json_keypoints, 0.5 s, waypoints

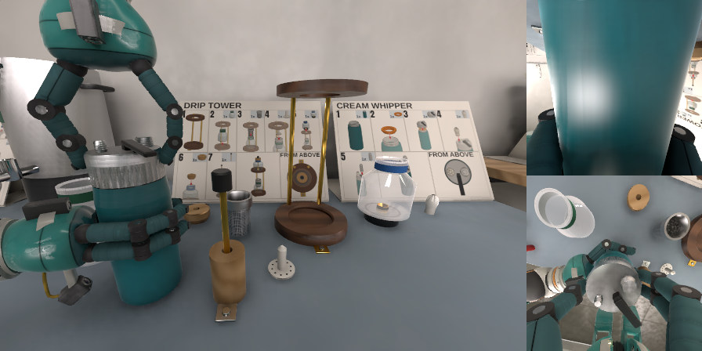R 446 98 186, 1 0 -100, 20 -98 0, 66, tips 0 -44 145, 12 38 146, -12 40 147. L 459 61 100, 37 -93 -1, 93 37 1, 33, tips 0 27 144, 12 -23 145, -12 -23 145. Base. Head -10 17. Camera 194 -16 229, 94 -17 -30, -17 -98 0
{"right": {"points": [444.8, 98.3, 306.4, 436.9, 139.9, 186.2, 454.4, 56.1, 186.6], "thumb": [0.0, -43.6, 145.4], "index": [11.5, 38.5, 146.4], "middle": [-11.5, 39.8, 146.6]}, "left": {"points": [414.7, 172.3, 101.6, 483.3, 70.4, 100.1, 434.2, 51.0, 99.9], "thumb": [0.0, 26.8, 143.9], "index": [11.5, -23.4, 144.6], "middle": [-11.5, -22.7, 144.6]}, "base": [0.0, 0.0, 0.000], "head": [-0.176, 0.301]}

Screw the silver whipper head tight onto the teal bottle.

{"right": {"points": [445.1, 100.2, 315.1, 423.6, 146.9, 194.5, 468.3, 50.7, 195.8], "thumb": [0.0, -55.2, 145.5], "index": [11.5, 52.2, 146.7], "middle": [-11.5, 53.7, 146.9]}, "left": {"points": [413.9, 173.3, 102.0, 474.8, 68.3, 99.9, 440.6, 54.9, 99.4], "thumb": [0.0, 3.0, 135.1], "index": [11.5, -16.5, 143.9], "middle": [-11.5, -12.9, 142.9]}, "base": [0.8, 0.2, 0.000], "head": [-0.177, 0.301]}
